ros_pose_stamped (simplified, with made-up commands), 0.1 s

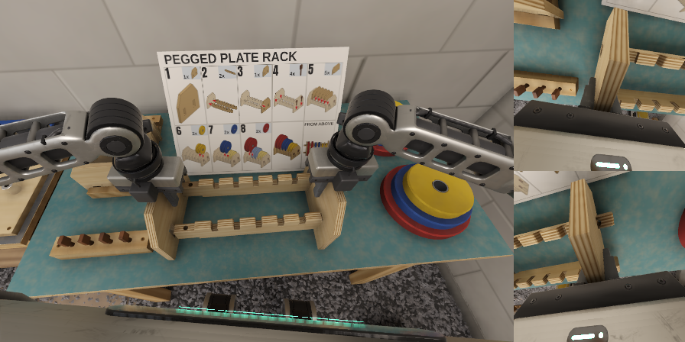R 358 -123 95, -1 7 -100, 14 -99 -7, 15. L 310 205 100, 0 0 -100, 5 -100 0, 15. Base. Head 4 56. Camera 111 5 524, 56 4 -83, 7 -100 0
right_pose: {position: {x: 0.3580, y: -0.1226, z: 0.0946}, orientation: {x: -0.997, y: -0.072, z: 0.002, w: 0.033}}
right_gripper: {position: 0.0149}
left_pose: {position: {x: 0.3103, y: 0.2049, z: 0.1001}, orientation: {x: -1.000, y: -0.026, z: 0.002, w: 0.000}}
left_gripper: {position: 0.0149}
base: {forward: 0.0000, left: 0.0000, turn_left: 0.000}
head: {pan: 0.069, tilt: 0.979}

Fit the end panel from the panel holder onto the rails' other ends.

right_pose: {position: {x: 0.3578, y: -0.1223, z: 0.0956}, orientation: {x: -0.997, y: -0.073, z: 0.002, w: 0.040}}
right_gripper: {position: 0.0008}
left_pose: {position: {x: 0.3095, y: 0.2019, z: 0.1011}, orientation: {x: -1.000, y: -0.026, z: 0.002, w: 0.000}}
left_gripper: {position: 0.0000}
base: {forward: -0.0001, left: 0.0000, turn_left: 0.000}
head: {pan: 0.069, tilt: 0.977}
